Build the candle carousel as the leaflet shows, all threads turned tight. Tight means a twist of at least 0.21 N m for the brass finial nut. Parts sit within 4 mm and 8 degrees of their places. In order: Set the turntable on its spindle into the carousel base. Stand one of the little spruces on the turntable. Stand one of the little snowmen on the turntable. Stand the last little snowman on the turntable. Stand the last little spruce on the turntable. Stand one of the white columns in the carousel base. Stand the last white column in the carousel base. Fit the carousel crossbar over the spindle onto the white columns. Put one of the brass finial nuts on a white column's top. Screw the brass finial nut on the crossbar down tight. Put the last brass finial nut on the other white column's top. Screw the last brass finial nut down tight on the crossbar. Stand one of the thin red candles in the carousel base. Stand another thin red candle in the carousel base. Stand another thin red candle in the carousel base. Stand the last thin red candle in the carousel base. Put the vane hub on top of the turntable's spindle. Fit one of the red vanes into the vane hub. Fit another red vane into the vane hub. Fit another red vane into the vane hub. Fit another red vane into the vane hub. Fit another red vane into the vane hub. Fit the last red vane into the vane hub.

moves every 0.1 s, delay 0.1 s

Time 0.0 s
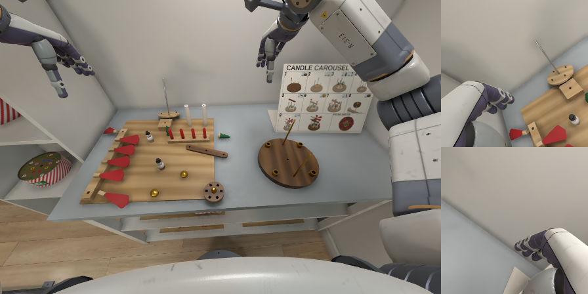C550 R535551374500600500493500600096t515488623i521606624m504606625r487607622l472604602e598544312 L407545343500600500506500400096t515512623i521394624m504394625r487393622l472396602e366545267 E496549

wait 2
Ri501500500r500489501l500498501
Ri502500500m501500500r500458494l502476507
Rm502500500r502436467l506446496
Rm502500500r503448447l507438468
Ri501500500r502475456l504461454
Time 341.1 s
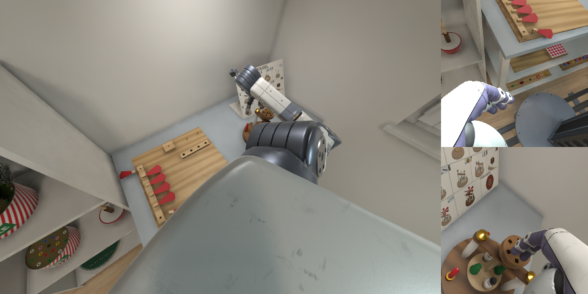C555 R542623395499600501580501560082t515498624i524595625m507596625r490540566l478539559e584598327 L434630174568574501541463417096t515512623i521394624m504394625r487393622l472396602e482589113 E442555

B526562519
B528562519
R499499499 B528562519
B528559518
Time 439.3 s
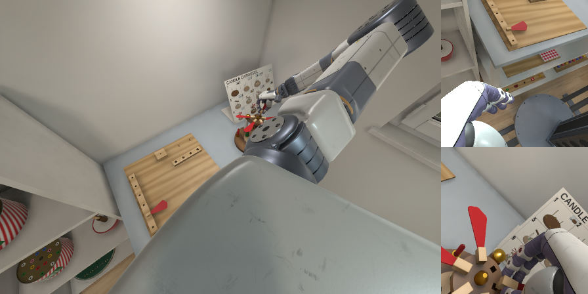C555 R556638407498600501425498566008t515534624i524557626m506558625r490542556l478542551e585531339 L434629174568574501541463417096t515512623i521394624m504394625r487393622l472396602e480589111 E442555

R500505500
R499506500
R500505501
R500505501
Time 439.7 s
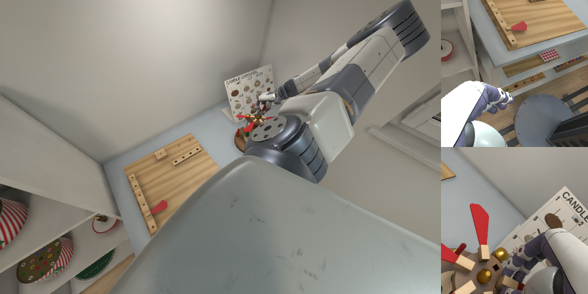C555 R556640407499600501425498566008t515534624i524557626m506558625r490542556l478542551e585532339 L434629174568574501541463417096t515512623i521394624m504394625r487393622l472396602e480589111 E442555

hold
hold
hold
R500503500i498493498m500495498r500501500
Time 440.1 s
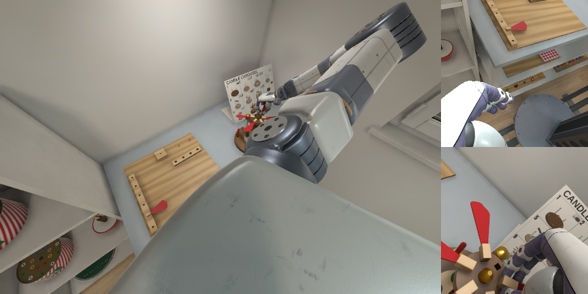C555 R556641408499600501425498566008t515534624i524557626m506558625r490542556l478542551e585533340 L434629174568574501541463417096t515512623i521394624m504394625r487393622l472396602e480589111 E442555

R501506501501499501500
R500506501
hold
hold
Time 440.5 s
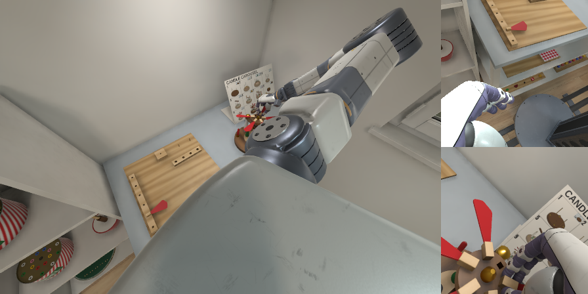C555 R556643408498600502424497565007t515534624i523556626m506558625r490543556l478542551e585535340 L434629174568574501541463417096t515512623i521394624m504394625r487393622l472396602e480589111 E442555

hold
Rt501508498i499495498m500497498
Rt500503499i500498499m500499499
Rt500499500i500501500m500501500
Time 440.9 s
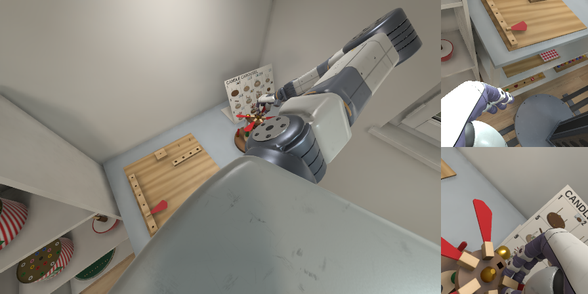C555 R556643408498600502424497565008t514534624i523557626m506558625r490543556l478542551e585535340 L434629174568574501541463417096t515512623i521394624m504394625r487393622l472396602e480589111 E442555

Rt500497500i500503500m500503500
Rt500497500i500503500m500503500
hold
Rt501500500i500504500r500499502l500499502
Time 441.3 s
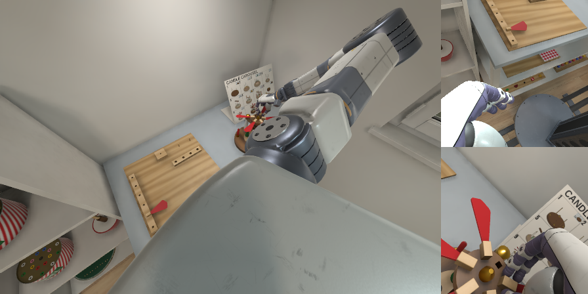C555 R556643408498600502424497565014t514531624i523559626m506561625r490543556l478542551e585535340 L434629174568574501541463417096t515512623i521394624m504394625r487393622l472396602e480589111 E442555

Ri500503500r500497504l500499503
R501498500i500502500r500498506l501497504
R501489500r500499504l501499505
R500479500
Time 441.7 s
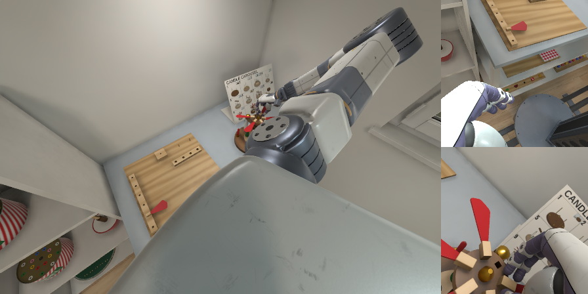C555 R556642408498600502424497565015t515531624i523562626m506561625r490540561l478540554e585535340 L434629174568574501541463417096t515512623i521394624m504394625r487393622l472396602e480589111 E442555

R500470499r500500502l500500503
R500467499r500500502l500499502
R500469500r500500502l500500502
R499476500r500500502
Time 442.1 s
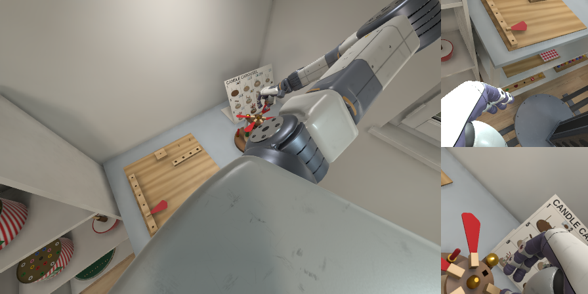C555 R556629408498600502424497565015t515531624i523562626m506561625r490541564l478539558e585524337 L434629174568574501541463417096t515512623i521394624m504394625r487393622l472396602e480589112 E442555

R499486500r500500502
hold
hold
hold
hold
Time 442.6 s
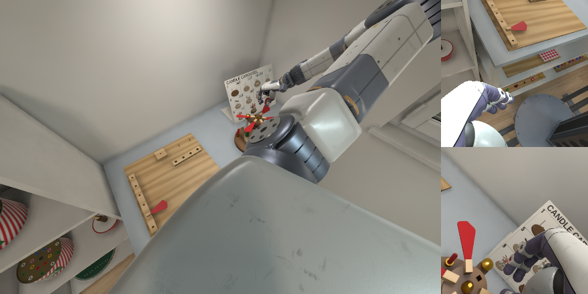C555 R556625408498600502424497565015t515531624i523562626m506561625r490540566l478540559e584521335 L434629174568574501541463417096t515512623i521394624m504394625r487393622l472396602e480589111 E442555

R493500494
R484500486
R473500476
R464500469
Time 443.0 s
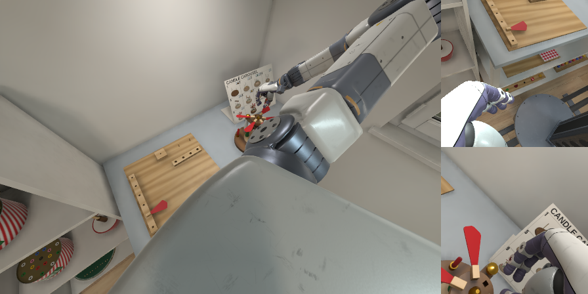C555 R552625404498600502424497565015t515531624i523562626m506561625r490540566l478540559e584520334 L434629174568574501541463417096t515512623i521394624m504394625r487393622l472396602e480589111 E442555

R457500463
R454500460
R452500459
R453500460
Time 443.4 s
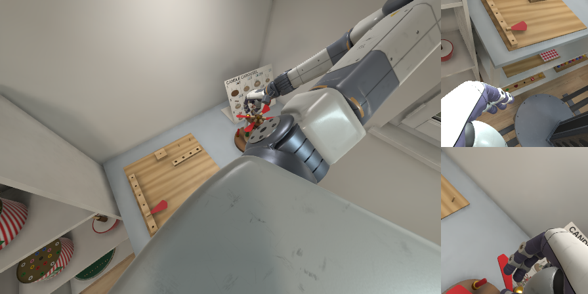C555 R532625387498600502424497565015t515531624i523562626m506561625r490540566l478540559e585515331 L434629174568574501541463417096t515512623i521394624m504394625r487393622l472396602e480589111 E442555

R457500463
R462500468
R471500476
R480500484
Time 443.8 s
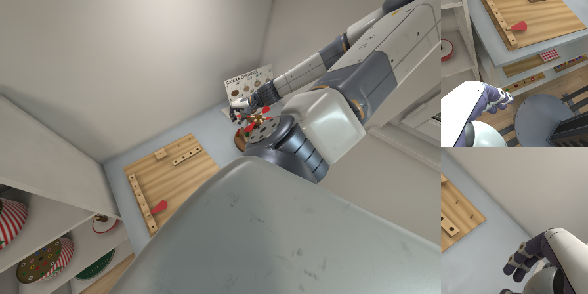C555 R517625374498600502424497565015t515531624i523562626m506561625r490540566l478540559e585516332 L434629174568574501541463417096t515512623i521394624m504394625r487393622l472396602e480589111 E442555

R491500492
R497500497
hold
hold
hold
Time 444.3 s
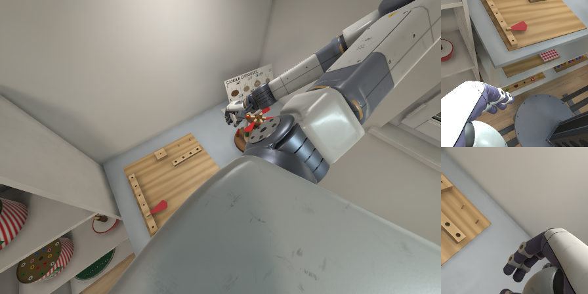C555 R513625371498600502424497565015t515531624i523562626m506561625r490540566l478540559e584517333 L434629174568574501541463417096t515512623i521394624m504394625r487393622l472396602e480589111 E442555

R498502500e498500503
R496505500e497503506
R492508500500499500500
R489510500500498500500
